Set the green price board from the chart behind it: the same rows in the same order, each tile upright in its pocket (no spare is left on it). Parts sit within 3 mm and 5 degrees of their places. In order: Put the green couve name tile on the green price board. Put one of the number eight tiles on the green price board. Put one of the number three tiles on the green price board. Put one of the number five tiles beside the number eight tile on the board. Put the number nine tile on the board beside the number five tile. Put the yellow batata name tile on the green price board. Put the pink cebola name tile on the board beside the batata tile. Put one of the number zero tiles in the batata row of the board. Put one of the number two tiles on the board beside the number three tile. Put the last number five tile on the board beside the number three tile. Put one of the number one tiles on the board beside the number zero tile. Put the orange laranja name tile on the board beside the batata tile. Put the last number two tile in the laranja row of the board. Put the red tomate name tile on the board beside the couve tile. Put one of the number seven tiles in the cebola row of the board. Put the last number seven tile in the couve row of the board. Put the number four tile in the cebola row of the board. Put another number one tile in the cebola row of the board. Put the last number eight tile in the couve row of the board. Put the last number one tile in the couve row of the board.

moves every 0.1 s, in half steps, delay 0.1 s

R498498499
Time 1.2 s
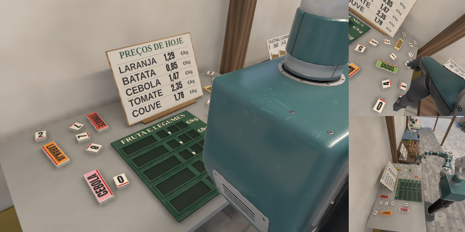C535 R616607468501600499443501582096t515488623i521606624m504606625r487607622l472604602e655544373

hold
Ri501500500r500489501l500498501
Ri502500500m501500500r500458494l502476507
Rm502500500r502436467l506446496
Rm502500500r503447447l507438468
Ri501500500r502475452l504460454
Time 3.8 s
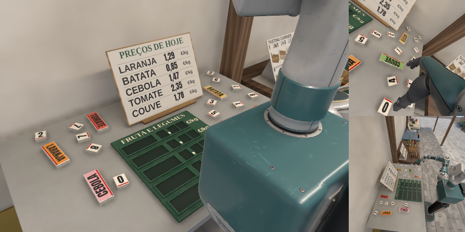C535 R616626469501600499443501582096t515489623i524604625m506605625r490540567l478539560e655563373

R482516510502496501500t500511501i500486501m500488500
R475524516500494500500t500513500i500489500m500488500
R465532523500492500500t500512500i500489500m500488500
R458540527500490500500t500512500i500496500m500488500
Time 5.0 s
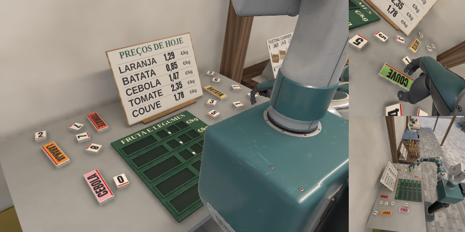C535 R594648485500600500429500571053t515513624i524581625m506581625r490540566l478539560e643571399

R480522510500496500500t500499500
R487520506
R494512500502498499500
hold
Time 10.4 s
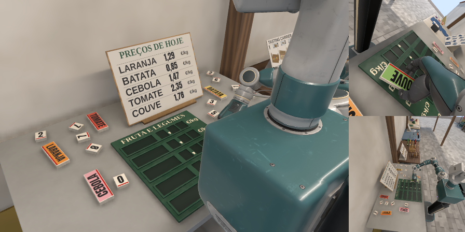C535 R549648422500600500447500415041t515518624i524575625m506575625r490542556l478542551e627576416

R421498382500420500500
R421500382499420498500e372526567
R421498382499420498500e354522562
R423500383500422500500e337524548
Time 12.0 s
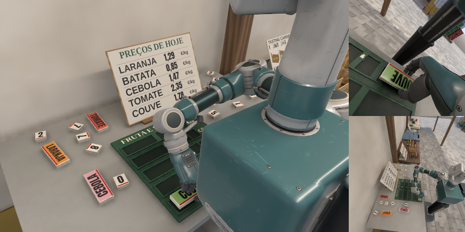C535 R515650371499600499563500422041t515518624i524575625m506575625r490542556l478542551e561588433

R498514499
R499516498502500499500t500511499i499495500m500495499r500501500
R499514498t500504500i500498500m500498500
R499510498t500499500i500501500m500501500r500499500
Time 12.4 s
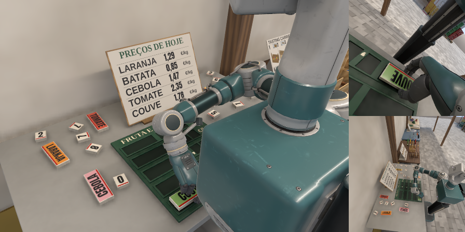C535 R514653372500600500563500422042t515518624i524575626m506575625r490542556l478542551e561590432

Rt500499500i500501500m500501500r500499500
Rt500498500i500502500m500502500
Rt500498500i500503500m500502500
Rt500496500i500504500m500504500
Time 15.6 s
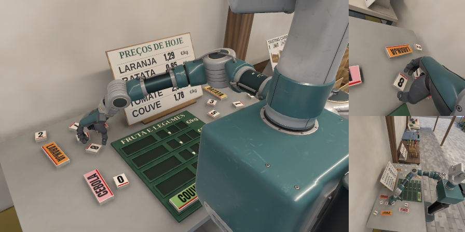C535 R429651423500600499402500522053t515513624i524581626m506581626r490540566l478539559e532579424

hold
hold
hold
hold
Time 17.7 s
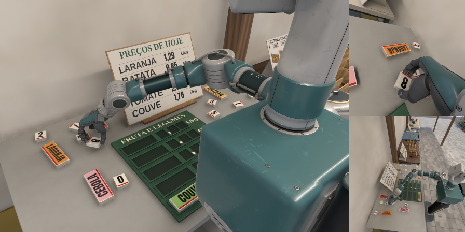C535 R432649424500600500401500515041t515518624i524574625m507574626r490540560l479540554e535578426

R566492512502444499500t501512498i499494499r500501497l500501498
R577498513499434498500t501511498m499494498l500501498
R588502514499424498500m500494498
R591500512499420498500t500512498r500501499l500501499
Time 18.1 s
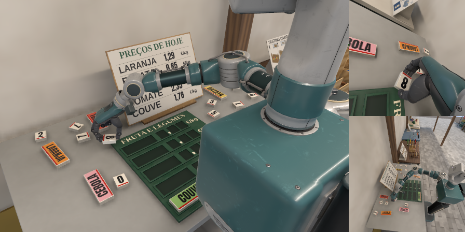C535 R447649427500600501404500471042t515518624i524574625m506574625r490541557l478541552e549583431

R594500514499418498500t500513498l500501499
R596500513499416498500t500514498m500494498r500501499
R596500515499416498500i499493499r499501499e520512503
R596500515499416498500e509500503
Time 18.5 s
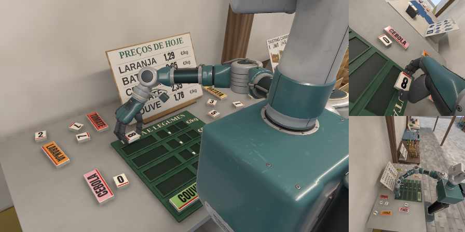C535 R467649430499600501436500423041t515518624i524574625m506574625r490542556l478542551e557588432

R594500516499416498500e502498501
R596500513499416496500e502494501
R596500513499416496500e502494501
R596500515501416496500e507492502
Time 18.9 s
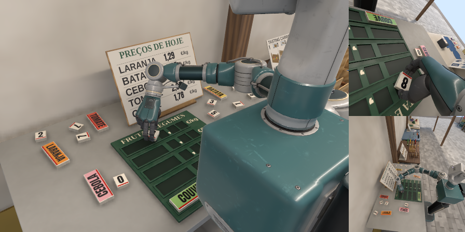C535 R486649434499600500491500400041t515518624i523574625m506574625r490542556l478542551e560586433

R594500516501418498500e512490505
R592502514501420496500e520486504
R581504513501430496500
R568504511501440496500
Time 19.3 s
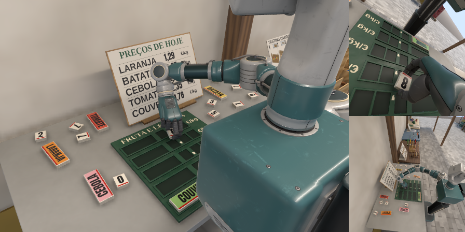C535 R504649437499600500544500410041t515518624i523574625m506574625r490542556l478542551e565584434

R548508507501458498500
R530508502501474498500
R515506500501488498500
hold
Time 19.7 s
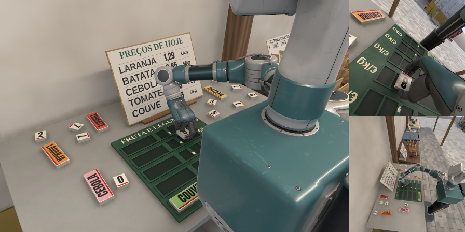C535 R512650439500600500563500422041t515518624i523574625m506574625r490542556l478542551e568584434

hold
hold
R501504496500498500500
R501510496
R501516496
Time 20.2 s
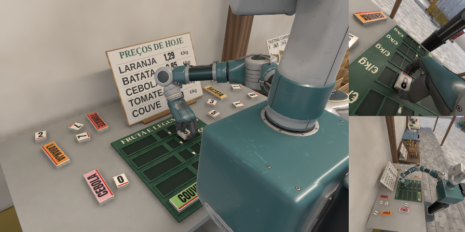C535 R512651439500600500563500423041t515518624i523574625m506574625r490542556l478542551e567584434

R499518496t501510498i500495499m500495499
R499516496t500503500i500498500m500498500
R499510498t500499500i500501500m500501500
Rt500499500i500502500m500501500
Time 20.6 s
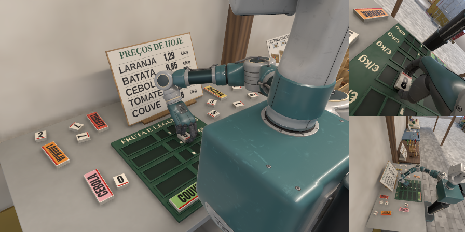C535 R512655438500600500564500423043t515517624i524574625m506574625r490542556l478542551e567586434

Rt500499500i500502500m500502500
Rt500498500i500503500m500503500
Rt500496500i500505500m500505500r500499501l500499501
Rt500497500i500504500r501497503l500500503
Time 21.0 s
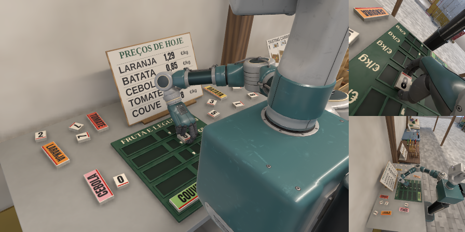C535 R512655438500600500564500423047t515515624i524577625m506577625r490542556l478542551e567586434

Rr500498506l500499503
R499496496r500499505l501498506
R499478496
R499458496r500500502l500500503e501478504
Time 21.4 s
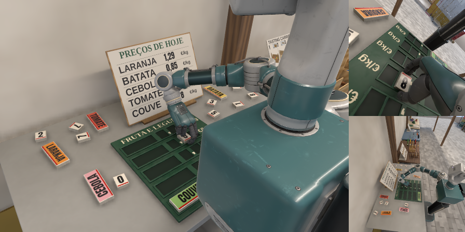C535 R512655438500600500564500423053t515512624i524580625m507581625r490540562l478540556e567586434

R501454498r500500502l500500502e500466506
R501462498i500501500m500501500r500500502e502462506
R499476498r500500502e495476504
R497484497r500500502l501500501
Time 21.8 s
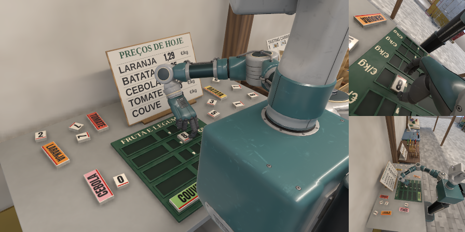C535 R512646439500600500563500423054t515512624i524581625m507581625r490540564l478539559e568579435

R499492496
hold
hold
hold
B500499502
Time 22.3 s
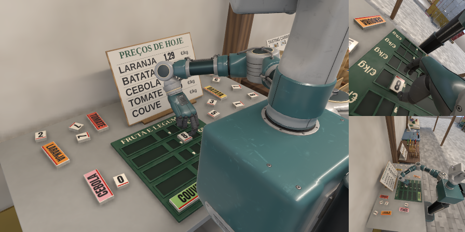C535 R512645438500600500563500423054t515512624i524581625m507581625r490540566l479539559e568578435

B498494507
B496488515
B494481523
B492474530
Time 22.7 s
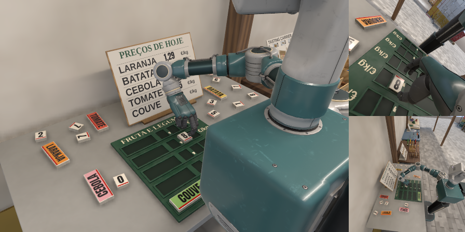C535 R511645438500600500566500425054t515512624i524581625m507581625r490540566l479539559e568578437

B490468538
B489462545
B488458551
B488453556
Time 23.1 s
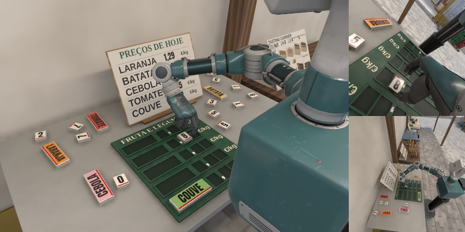C535 R511645438500600500575500434054t515512624i524581625m507581625r490540566l479539559e567578444

B487450560
B486446564
B485444566
B485442569
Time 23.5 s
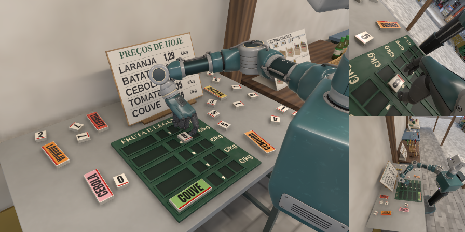C535 R510645438500600500586500448054t515512624i524581625m507581625r490540566l479539559e564578453

B485442569
B485442570
B485443568
B486445566
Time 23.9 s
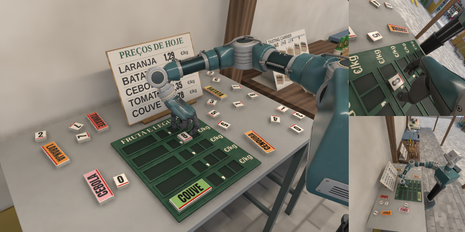C535 R510645437500600500594500467054t515512624i524581625m507581625r490540566l479539559e559578463

B486447563
B487450560
B487454555
B488459549
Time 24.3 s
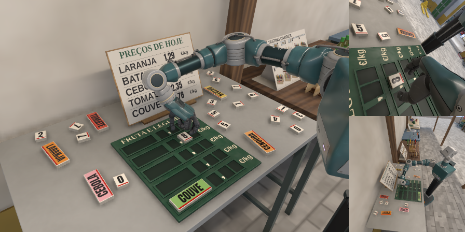C535 R509645437500600500599500483054t515512624i524581625m507581625r490540566l479539559e553578471

B489465543
B491470537
B493476529
B495482521
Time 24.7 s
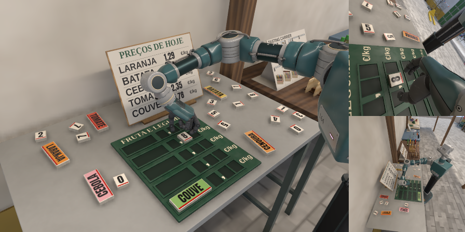C535 R509645436500600500600500494054t515512624i524581625m507581625r490540566l479539559e549578475

B497489513
hold
hold
hold
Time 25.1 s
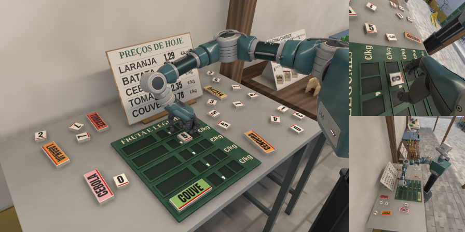C535 R509645436500600500600500497054t515512624i524581625m507581625r490540566l479539560e548578476

R506500507500506500500 B500499501
R514500519500516500500
R524500539500530500500
R534502557500544500500
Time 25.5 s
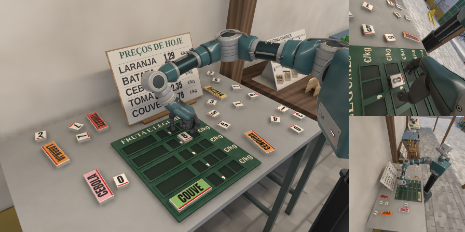C535 R511645440500600500599500486054t515512624i524581625m507581625r490540566l479539560e552579480

R543504575500560500500
R552504589498572501500e597496582
R556502598498580501500e609492580
R557504602500582500500e622492572
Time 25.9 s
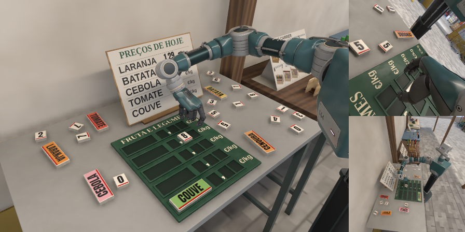C535 R520646458500600500581500441054t515512624i524581625m507581625r490540566l479539560e571578496

R557504602500582500500e622494560
R557504602498582501500e623488549
R557504602498582501500
R557504602500582500500
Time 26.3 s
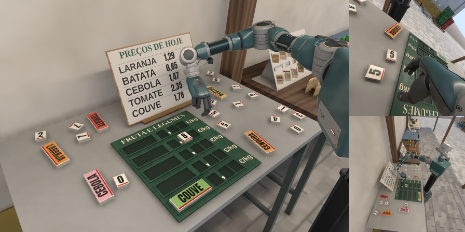C535 R532647480500600500534500406054t515512624i524581625m507581625r490540566l479539560e597576507

R555504601500580500500
R554506597500576500500
R547510582500566500500
R538514566500554500500
